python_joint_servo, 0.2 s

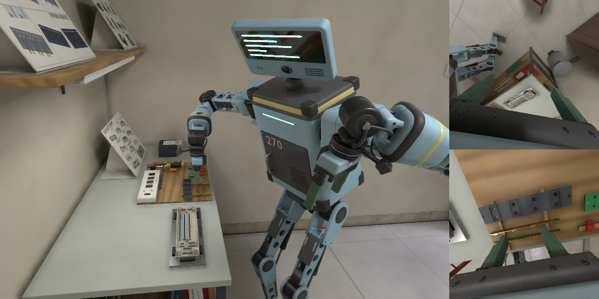R joints 78 83 -88 133 -114 72 78, 299 -361 72, 1 0 -100, -41 -91 0, 63. L joints 10 94 34 119 116 -99 -44, 341 401 363, 5 -25 -97, 98 18 0, 110. Torso joints 464. Base. Camera 881 819 715, -50 -79 -35, -85 52 2
right.servo_j([1.359, 1.441, -1.531, 2.322, -1.990, 1.256, 1.370])
right.gripper.move(0.063)
left.servo_j([0.168, 1.633, 0.590, 2.071, 2.026, -1.729, -0.769])
left.gripper.move(0.110)
torso.move(0.464)
base.move(0.000, 0.000, 0.000)

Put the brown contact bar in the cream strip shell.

right.servo_j([1.349, 1.433, -1.536, 2.313, -2.002, 1.249, 1.370])
